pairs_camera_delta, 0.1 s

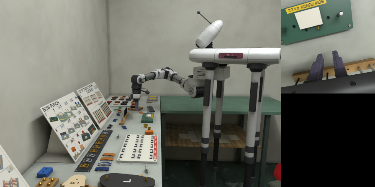R -28 117 1725, 1 98 18, -8 18 -98, 22. Base. Camera 516, -1 -98 -18

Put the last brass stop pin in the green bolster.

position x=-68 y=+5 z=-2 rotation rx=+0.1 ry=+0.0 rz=+0.2 | base forward=+0 left=+0 turn_left=+0.0
